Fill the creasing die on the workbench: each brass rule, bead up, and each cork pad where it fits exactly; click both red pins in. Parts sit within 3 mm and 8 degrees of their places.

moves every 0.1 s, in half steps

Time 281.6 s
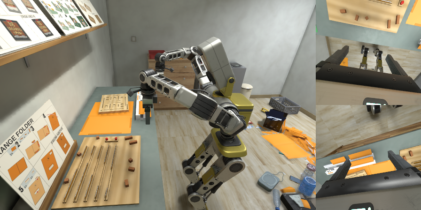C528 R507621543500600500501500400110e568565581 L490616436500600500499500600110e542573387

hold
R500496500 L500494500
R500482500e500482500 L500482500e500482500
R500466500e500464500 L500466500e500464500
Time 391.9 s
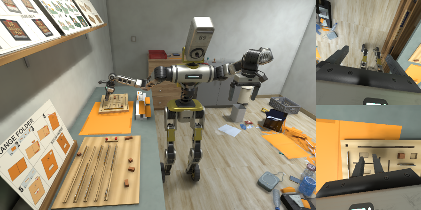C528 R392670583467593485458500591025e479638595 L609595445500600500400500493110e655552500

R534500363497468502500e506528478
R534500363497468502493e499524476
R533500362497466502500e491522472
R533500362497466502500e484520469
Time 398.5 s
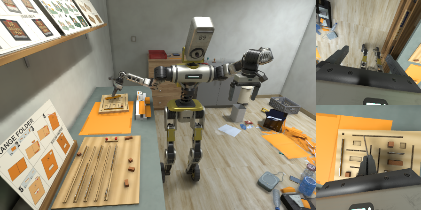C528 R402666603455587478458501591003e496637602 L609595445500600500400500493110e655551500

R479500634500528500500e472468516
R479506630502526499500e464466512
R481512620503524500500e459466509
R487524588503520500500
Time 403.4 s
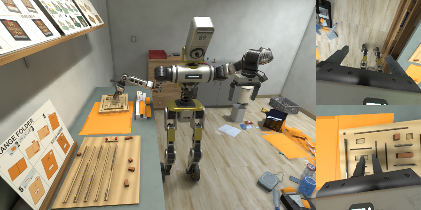C528 R408669589453587484468500595027e502642599 L609595445500600500400500493110e655551500

R533502366500486500500e513530475
R533502366500488500500e508528471
R536502366499488498500e500528470
R536500366497486500500e493528468
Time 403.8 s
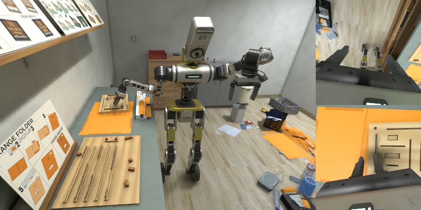C528 R415669561454587480459500591027e504648593 L609595445500600500400500493110e655551500

R537500368497486500500e487528467
R539500370500488500500e481528462
R540500371500488500500e474528457
R543500372499488498500e469528453
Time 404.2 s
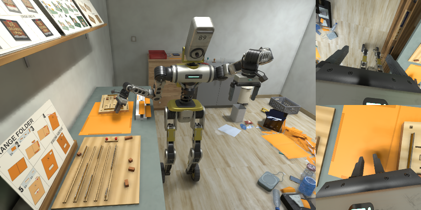C528 R424669533456586476451500587027e501655585 L609595445500600500400500493110e655551500

R543498372499488498500e459520456
R543498372500488500500e436498479
R545498372500488500500e408478495
R548500372500486500500e387466488
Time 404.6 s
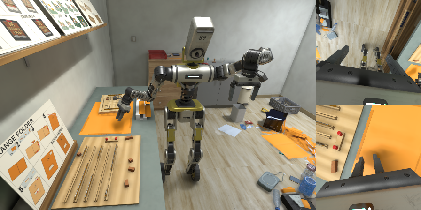C528 R432669509458586473445500583027e487655579 L609595445500600500400500493110e655551500

R551500373499486498500e375458465
R551502373499488498500e369450441
R552502374499488498500e371440417
R552500374499488498500e383434396
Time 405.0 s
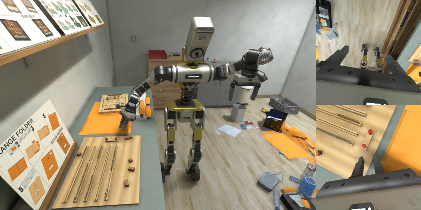C528 R444669478461586468436499577027e460645567 L609595445500600500400500493110e655551500

R554500376499488498500e412444378
R552500380499488498500e434440371
R547500391499488498500e453438380
R540500401500490497500e481462393
